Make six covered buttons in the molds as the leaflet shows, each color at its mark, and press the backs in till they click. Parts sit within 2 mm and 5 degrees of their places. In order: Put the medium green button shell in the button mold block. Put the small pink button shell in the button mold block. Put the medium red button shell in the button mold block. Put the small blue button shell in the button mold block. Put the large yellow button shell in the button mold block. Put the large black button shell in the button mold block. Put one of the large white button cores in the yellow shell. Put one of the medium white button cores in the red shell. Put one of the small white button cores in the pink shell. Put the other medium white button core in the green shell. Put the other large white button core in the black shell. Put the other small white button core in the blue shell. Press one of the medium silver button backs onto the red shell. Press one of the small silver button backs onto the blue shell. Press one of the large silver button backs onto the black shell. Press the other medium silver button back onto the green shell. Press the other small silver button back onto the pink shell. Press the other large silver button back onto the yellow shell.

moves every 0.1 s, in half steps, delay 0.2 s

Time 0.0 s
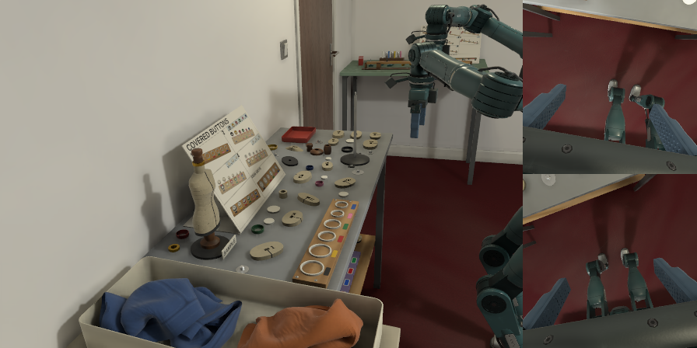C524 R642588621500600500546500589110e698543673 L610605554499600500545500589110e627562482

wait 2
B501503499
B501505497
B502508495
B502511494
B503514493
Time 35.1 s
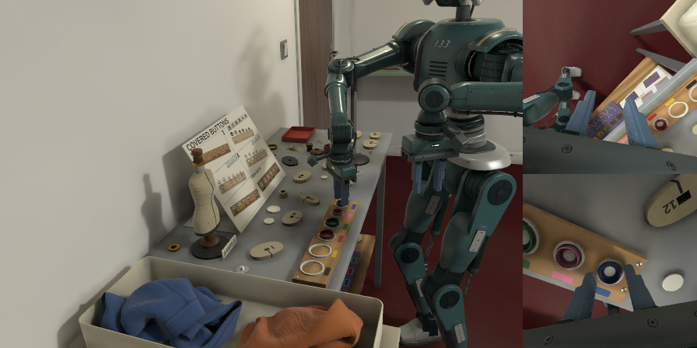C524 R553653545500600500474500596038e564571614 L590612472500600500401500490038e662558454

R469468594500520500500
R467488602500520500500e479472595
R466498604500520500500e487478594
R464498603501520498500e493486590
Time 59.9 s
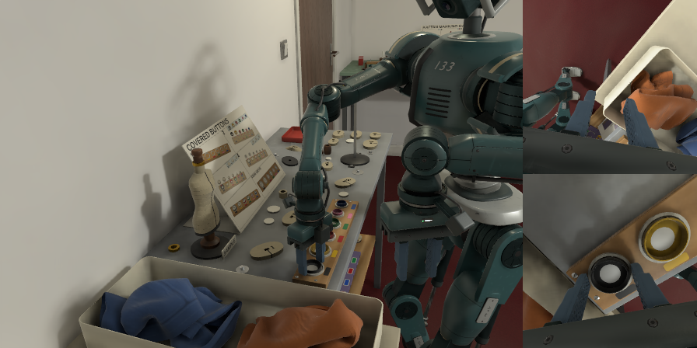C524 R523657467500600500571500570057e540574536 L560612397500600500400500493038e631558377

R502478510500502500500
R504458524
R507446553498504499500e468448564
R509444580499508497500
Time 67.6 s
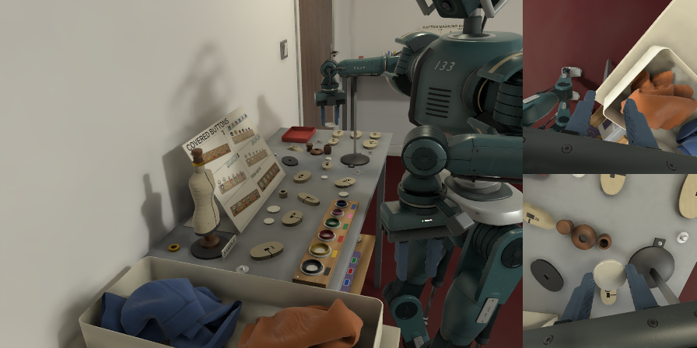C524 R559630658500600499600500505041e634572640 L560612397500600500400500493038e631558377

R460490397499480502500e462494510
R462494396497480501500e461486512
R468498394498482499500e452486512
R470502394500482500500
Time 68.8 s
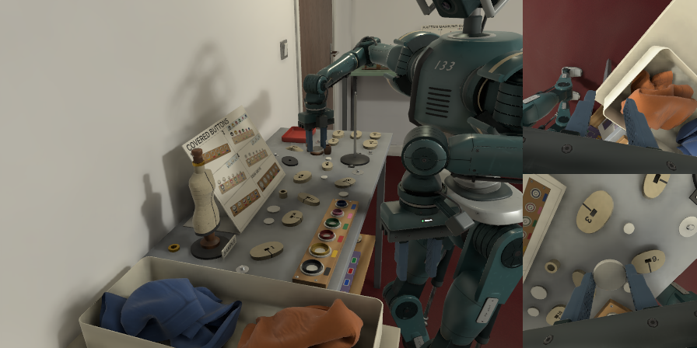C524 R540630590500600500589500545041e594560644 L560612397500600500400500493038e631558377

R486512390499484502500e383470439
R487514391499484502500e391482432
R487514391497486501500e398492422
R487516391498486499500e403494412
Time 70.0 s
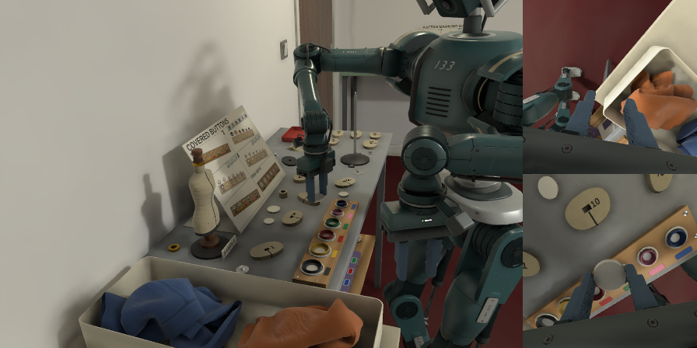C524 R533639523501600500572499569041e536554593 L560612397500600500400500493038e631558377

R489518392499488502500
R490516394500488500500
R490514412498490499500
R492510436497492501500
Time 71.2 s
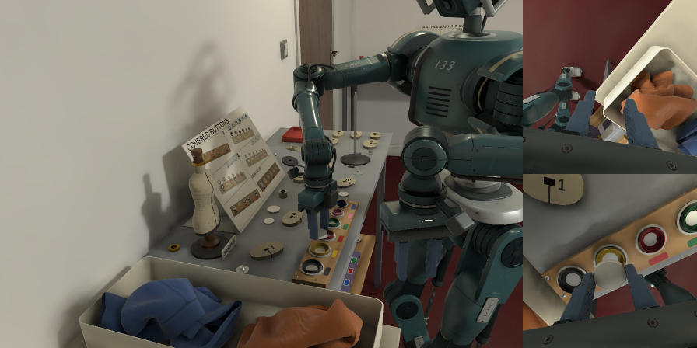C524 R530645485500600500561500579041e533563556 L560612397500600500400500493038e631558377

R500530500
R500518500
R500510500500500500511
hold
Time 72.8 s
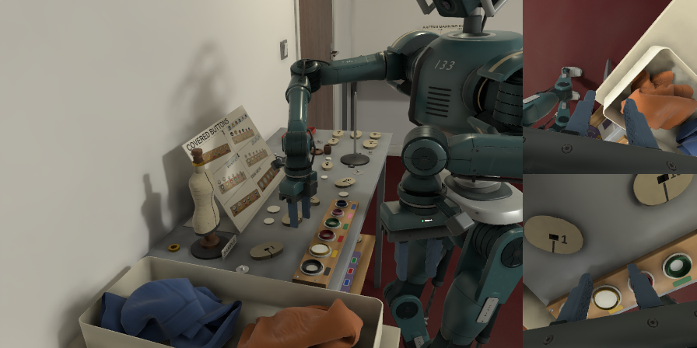C524 R517645504500600500561500579047e532562571 L560612397500600500400500493038e631558377

R442502589
R443508588
R445514584
R460526563
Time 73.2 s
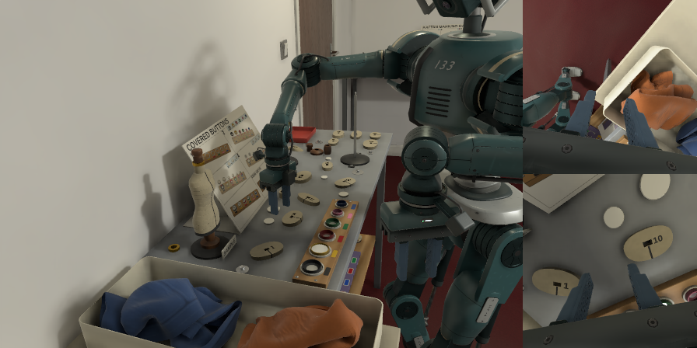C524 R505645523500600500561500579047e534561585 L560612397500600500400500493038e631558377

R476536539
R489528517
hold
hold
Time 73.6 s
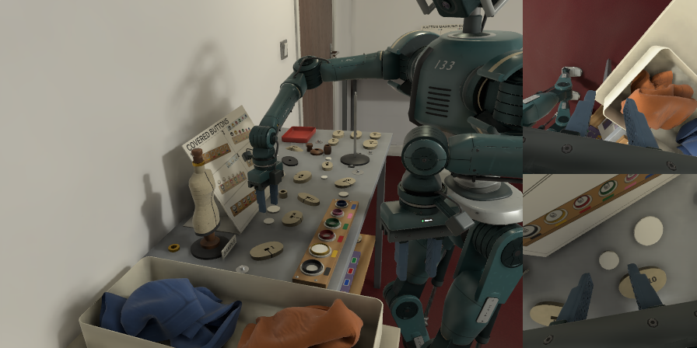C524 R497651534500600500561500579047e536564592 L560612397500600500400500493038e631558377

hold
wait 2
R501498498
hold
hold
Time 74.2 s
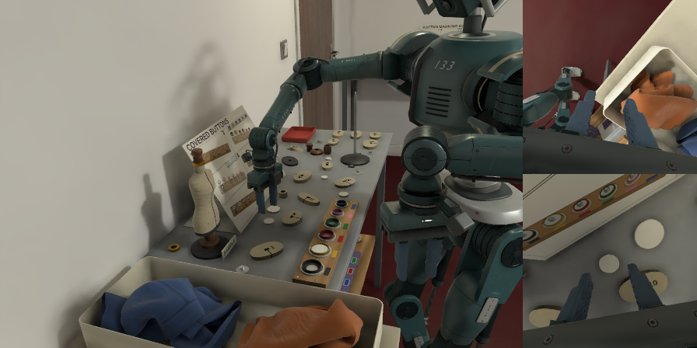C524 R497651534500600500561500579047e536564592 L560612397500600500400500493038e631558377

hold
R499526497
R499550497
R499552497
R498536499
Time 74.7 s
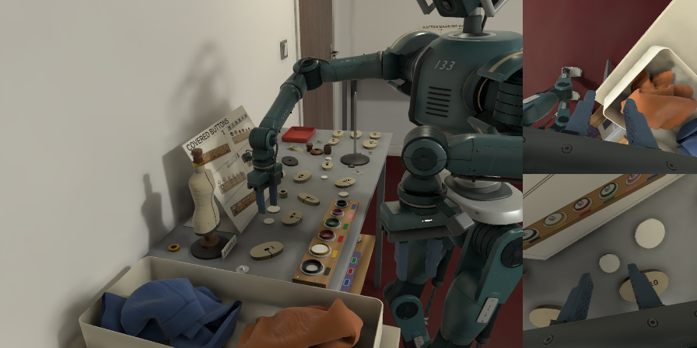C524 R497653534500600500561500579047e536565591 L560612397500600500400500493038e631558377

R500522500
R500510500
R500504500
hold
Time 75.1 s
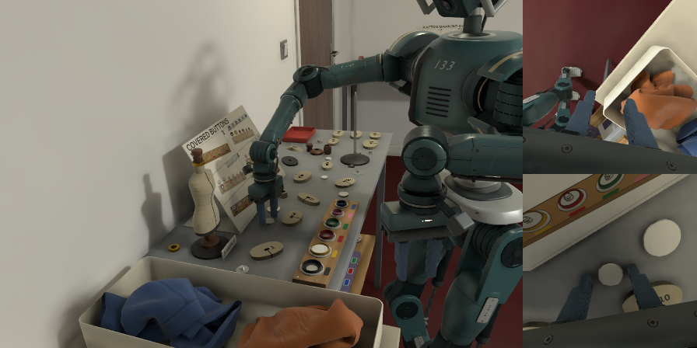C524 R497661534500600500561500579047e535570588 L560612397500600500400500493038e631558377

R500500500500500500460
R500500500500500500460
R500500500500500500460
R500500500500500500466
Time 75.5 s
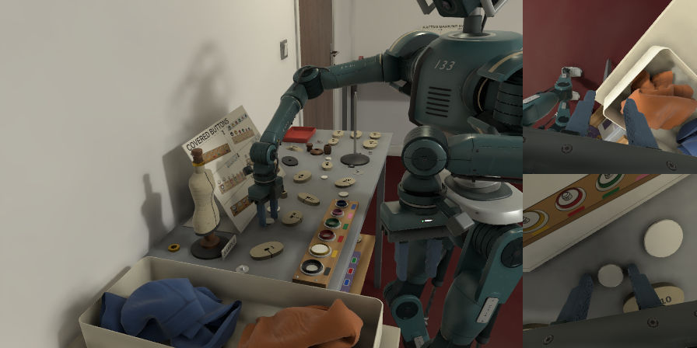C524 R497662534500600500561500579042e535571588 L560612397500600500400500493038e631558377

hold
hold
R500496500
R500480500500498500500
R503458499500496500500
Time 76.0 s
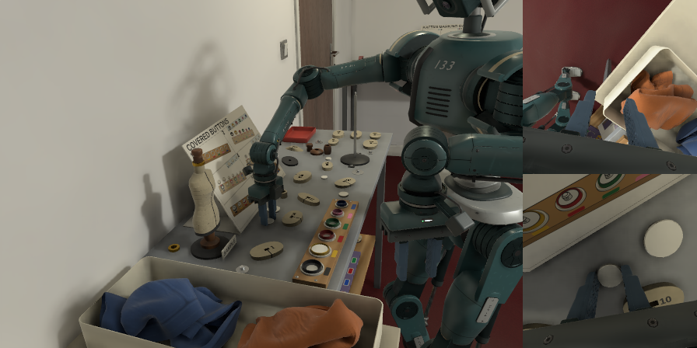C524 R497662534500600500561500579031e535571588 L560612397500600500400500493038e631558377

R512436490500492500500
R526426479500490500500
R546440462500488500500e497458501
R562464448500488500500
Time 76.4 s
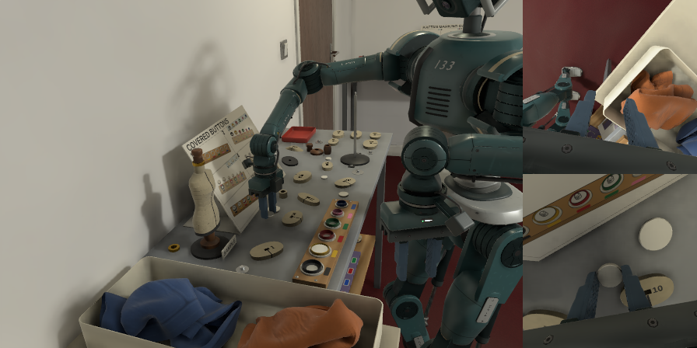C524 R498654533500600500559500581031e535566591 L560612397500600500400500493038e631558377

R572484440501488498500
R573494438501488498500
R574500436500488500500
R574502436500488500500
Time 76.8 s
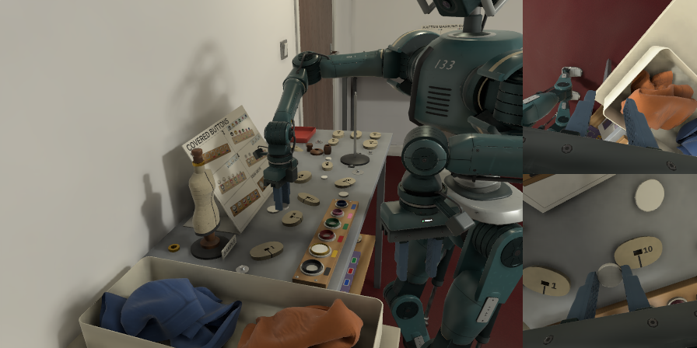C524 R510645523500600500552500586031e534560589 L560612397500600500400500493038e631558377

R576502437500488500500
R572500440498488499500
R561500450498490499500
R546502462500494500500
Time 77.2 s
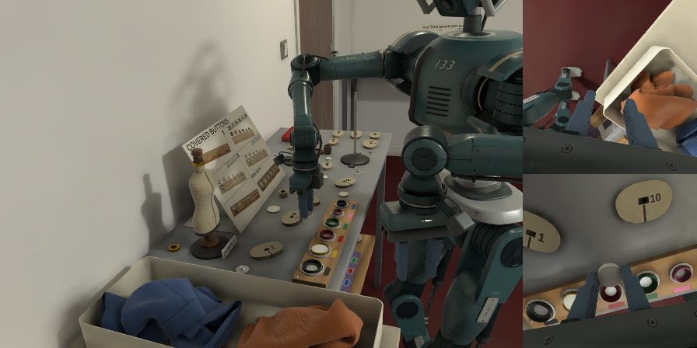C524 R526645510500600500544500590031e532560579 L560612397500600500400500493038e631558377

R523504480
R508502493
hold
hold
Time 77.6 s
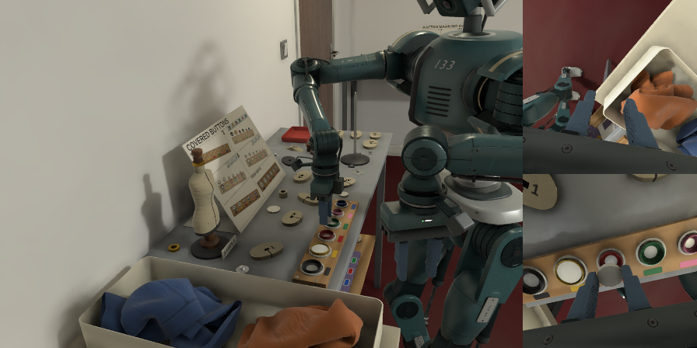C524 R536645502500600500539500592031e532561572 L560612397500600500400500493038e631558377

R500526500
R502548501e501524489
R502546501e501522489
R500528500e501514494
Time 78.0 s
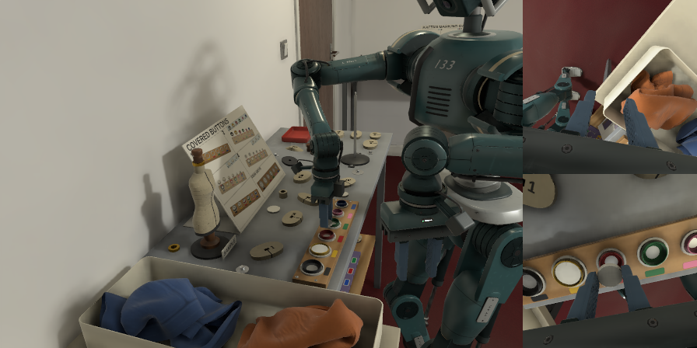C524 R537649502500600500539500592031e532563571 L560612397500600500400500493038e631558377

R500516500e501510498
R500510500500500500511e501508498
R498506499e500502500
hold
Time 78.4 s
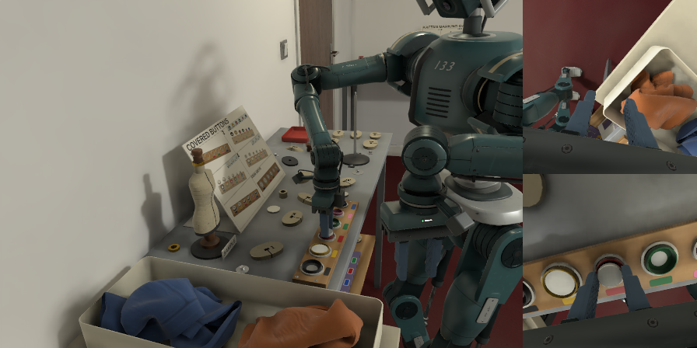C524 R537655502500600500539500592031e532566570 L560612397500600500400500493038e631558377

R500500500
R501496503 L498500504
R501482503 L492506521500504500500
R497464505 L486512542500508500500
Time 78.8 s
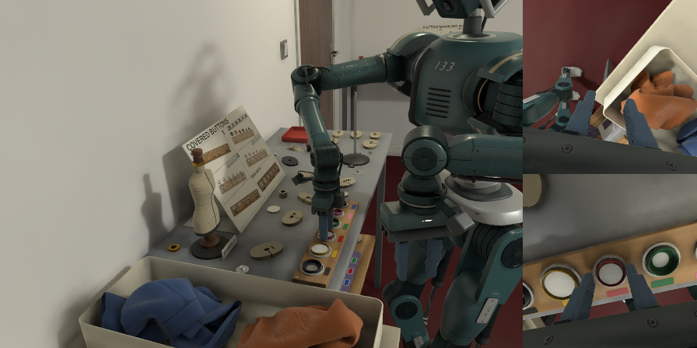C524 R536655502500600500539500592042e532567569 L560612397500600500400500493038e631558377

R488452519 L477520569500510500500
R479448537500500500496 L469526589500514500500
R471450553 L466528599500516500500
R468456560 L465528601500516500500
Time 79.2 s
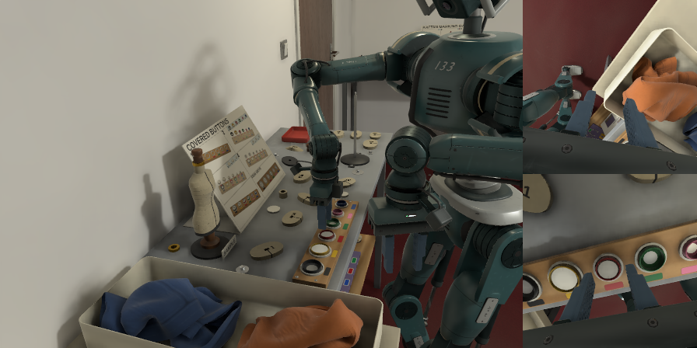C524 R535647504500600500539500592042e532563573 L556616408500600500400500499038e625558377

R465462565 L466526599502516501500e405500515
R462466568 L464528598502516501500
R460468572 L464526598499516502500
R462470572 L466528599500516500500
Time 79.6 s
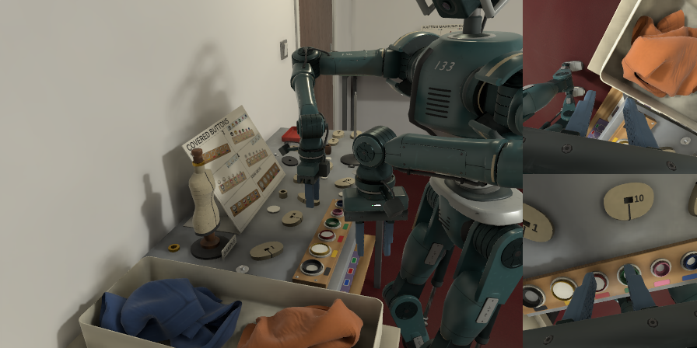C524 R528638517500600500539500592038e534556586 L548621429500600500401500511038e606559379

R462470572e526480560 L466526599502516501500
R462470571e527480554 L466528599502516501500
R461470570e530480553 L464528598502516501500
R461470570 L467528598500516500500
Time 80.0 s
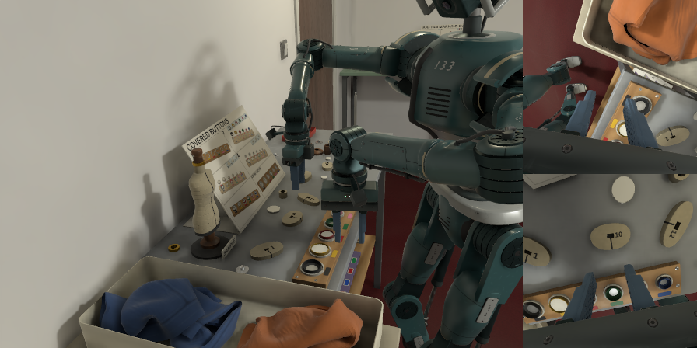C524 R520632531500600500539500592038e539552600 L542627448500600500402500521038e585561388

R460470572 L466526599500516500500
R460468572500498500500 L466526599502516501500e432516582
R462470571 L466528599502516501500e440516584
R462470571 L466528599502516501500e446518591
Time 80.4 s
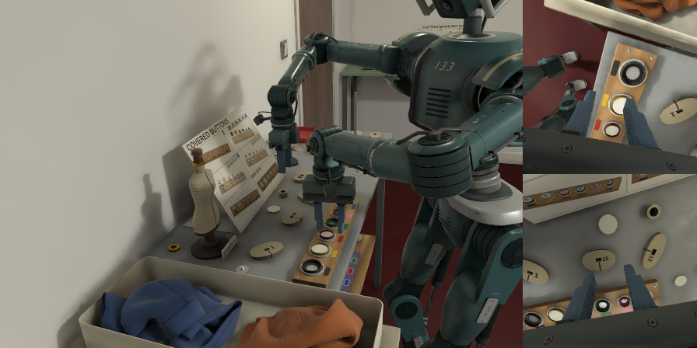C524 R511625548500600500539500592038e545549611 L533633471501600499406501534038e567565403

R462470572 L466528599502516501500
R460468572 L466526599502516501500
R462470568 L467526598502516501500
R466474564 L468526596502514501500
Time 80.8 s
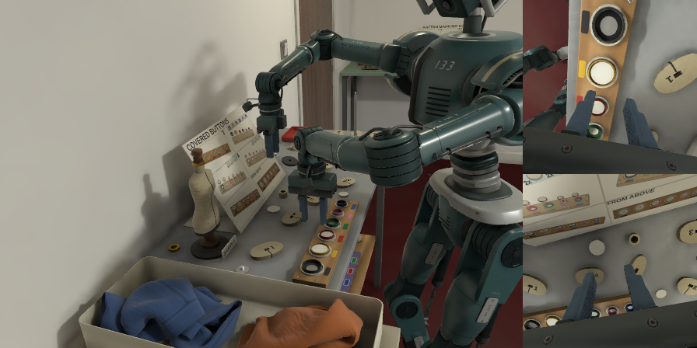C524 R502618563500600499538501592038e551547618 L526639492501600500411501545038e555569422

R471478553 L471522580502512501500
R477482542 L479518559500510500500
R487490522 L487510530
L496504509501502503500
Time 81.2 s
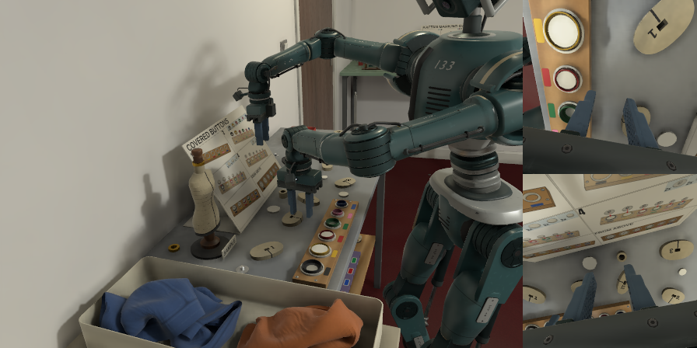C524 R495613576500600499538501592038e555547622 L519644511501600500416501554038e550573443

hold
hold
R500500500 B500499499
B498495490
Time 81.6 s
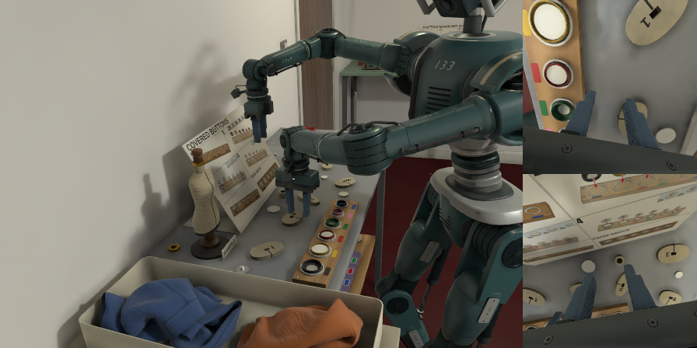C524 R494612577500600500539500592038e555547622 L518645513500600500416500555038e549574447

B494488474
B490480457
B487473445
B485471440
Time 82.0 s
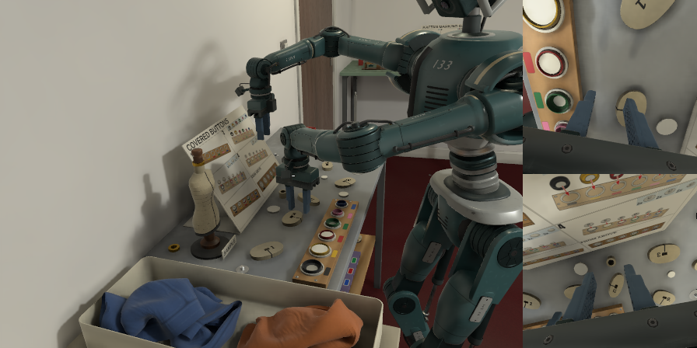C524 R499612587500600500543500590038e559547627 L519646521500600501419500559038e548574452

B486472442
B488477451
B492484466
B496493484
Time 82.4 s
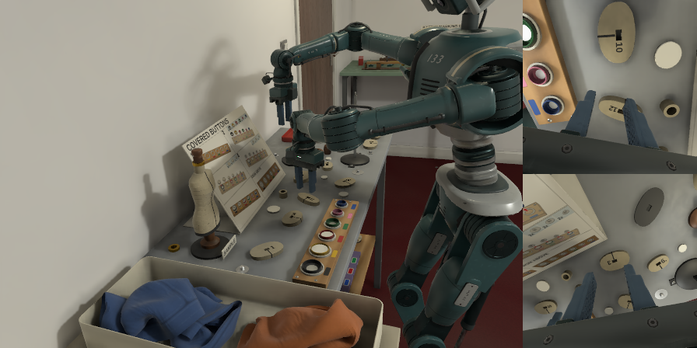C524 R516612618500600500556500583038e584547649 L526645550500600500429500571038e543574479

B499495490
B499490480
B497481463
B495474449
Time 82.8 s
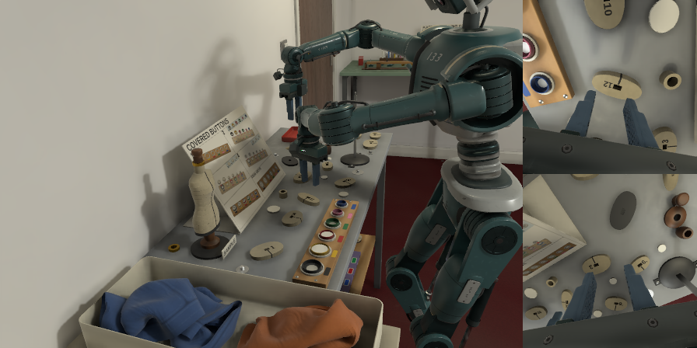C524 R525612630500600500562500578038e595547657 L531645562500600500435500576038e543574490

B494470443
B494470443
B494473449
B496479460
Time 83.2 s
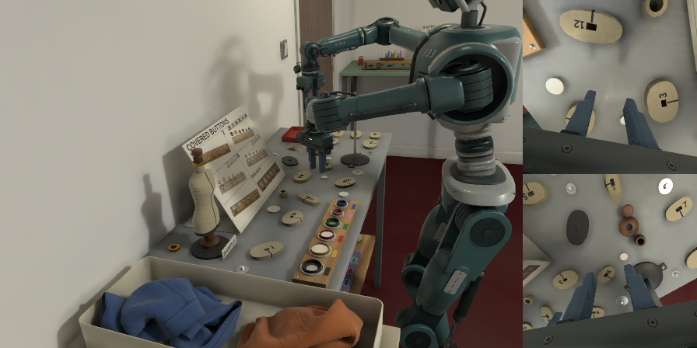C524 R545612657500600500573500568038e616547671 L541645589500600500447500585038e541574512

B497488476
hold
hold
hold
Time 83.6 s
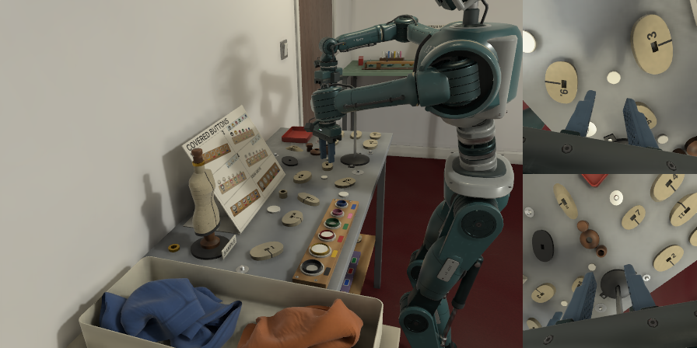C524 R562612674499600500580501560038e636547681 L550645606500600500456500590038e543574533

hold
hold
hold
L500500500
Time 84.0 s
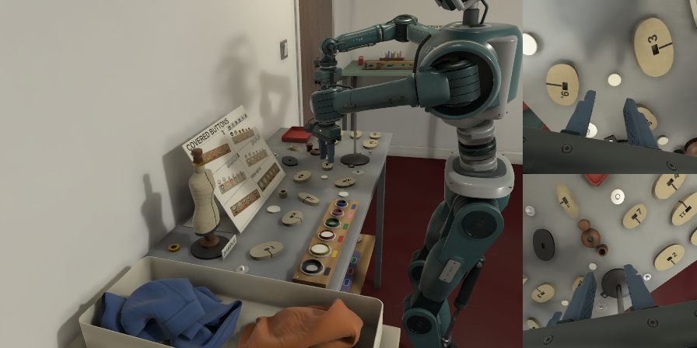C524 R561612673500600500580500560038e636547681 L549645605500600500455500589038e543574532

hold
hold
hold
L487520498
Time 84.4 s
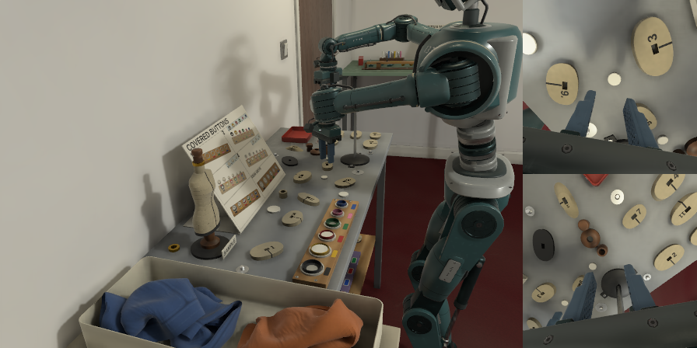C524 R561612673500600500580500560038e636547681 L550645605500600500455500589038e543574532

L475544496
L481562497
L494564499
L500552500500500500500
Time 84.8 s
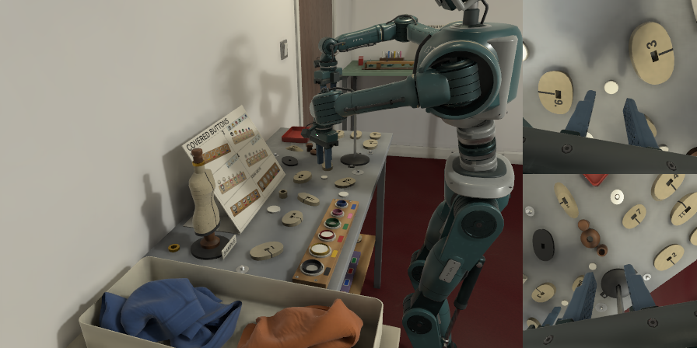C524 R561612673500600500580500560038e636547681 L546651605500600500455500589038e544576533

L500538500
L500522500
L500510500
hold
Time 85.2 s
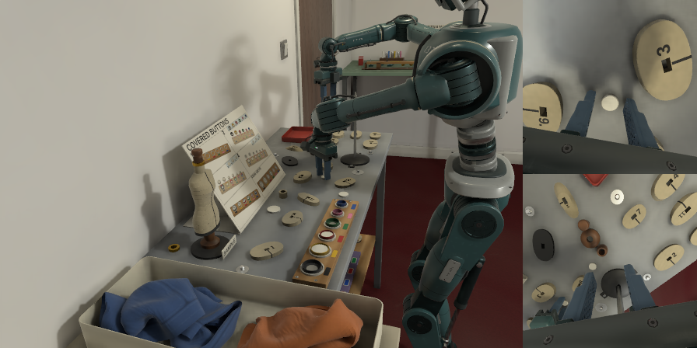C524 R561612673500600500580500560038e636547681 L546662605500600500455500590038e546582534

hold
L500500500500500500462
hold
hold
hold
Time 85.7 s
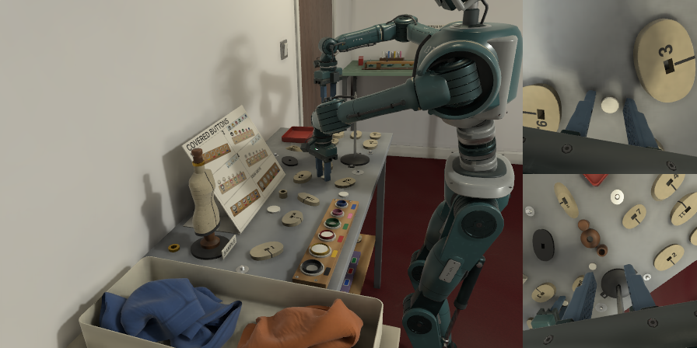C524 R561612673500600500580500560038e636547681 L546662605500600500455500590033e546583534

hold
hold
L500496500
L500480500
L499458497
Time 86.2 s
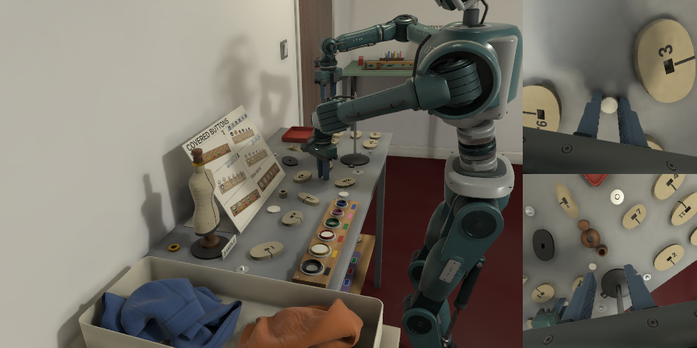C524 R561612673500600500580500560038e636547681 L546662605500600500455500590022e546583534

L499434484
L499424466
L497440438
L497464416
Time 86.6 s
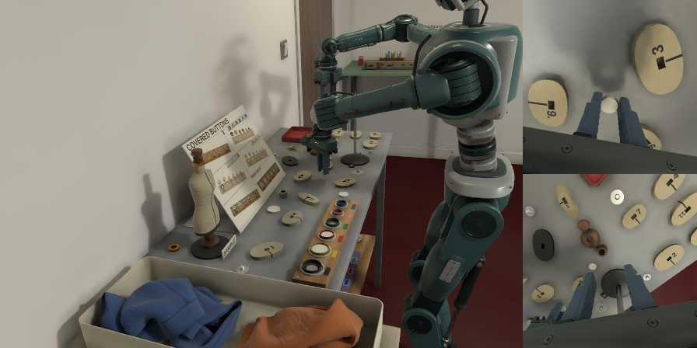C524 R561612673500600500580500560038e636547681 L546654604500600500455500589022e544578532

L497484403
L497496398
L499502399
L499502399
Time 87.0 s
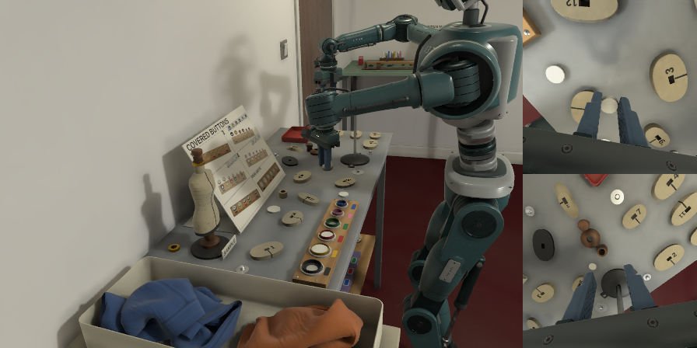C524 R561612673500600500580500560038e636547681 L546645590500600501455499589022e537572515

L497502398497500501500
L497502398
L499502399
L499502399500500500500
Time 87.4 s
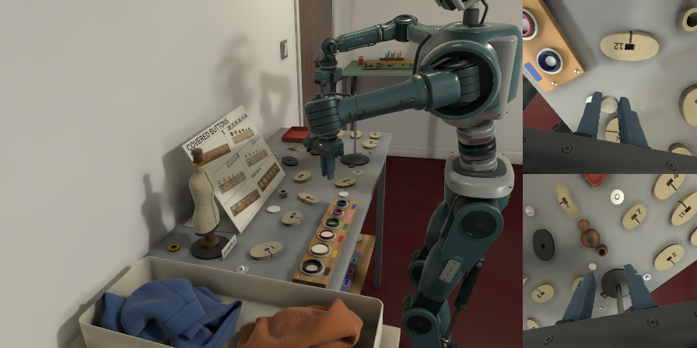C524 R561612673500600500580500560038e636547681 L546645566500600500455500589022e536571494

L498502401
L497502403
L498506419
L501508440e526488448
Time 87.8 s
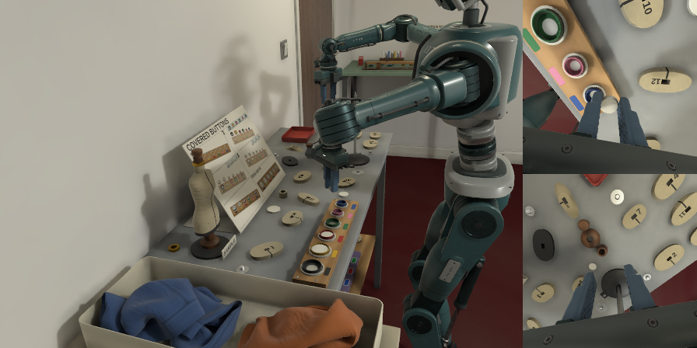C524 R561612673500600500580500560038e636547681 L546645545500600501455499589022e541569473

L500506469
L498502490
hold
hold
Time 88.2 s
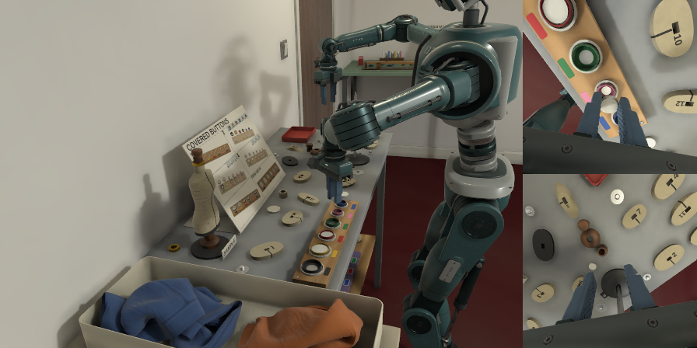C524 R561612673500600500580500560038e636547681 L546646531500600500455500589022e546567461

L504524500
L510546498
L507544499
L502528501
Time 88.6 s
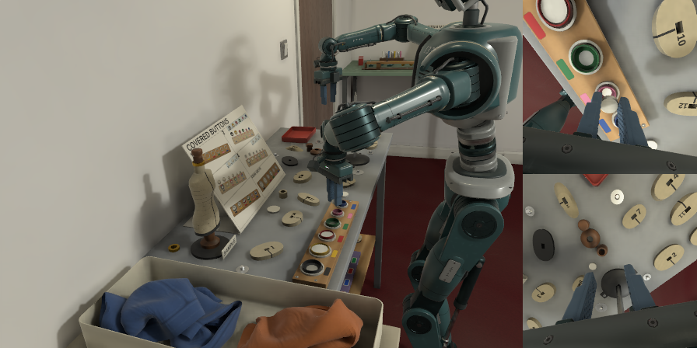C524 R561612673500600500580500560038e636547681 L547649531500600500455500589022e546567461

L500516500
L500510500500500500511
L500506500
hold
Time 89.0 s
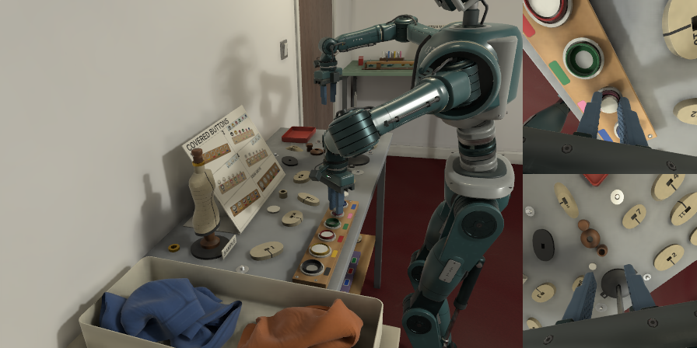C524 R561612673500600500580500560038e636547681 L547655531500600500455500589022e546571462

hold
L500496500
L500480500
L502462505
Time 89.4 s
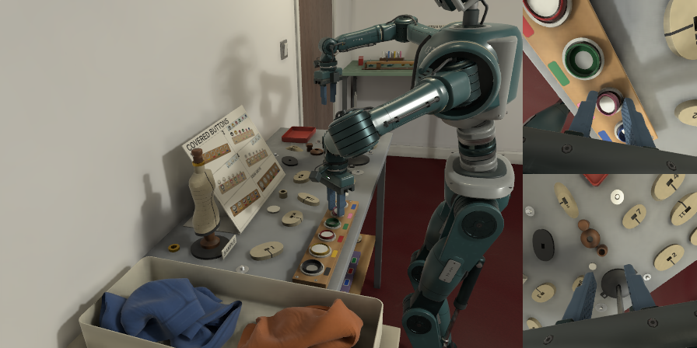C524 R561612673500600500580500560038e636547681 L547656531500600500455500589033e546571463

L508454529
L516456557500500500514
L522470578
L524486586
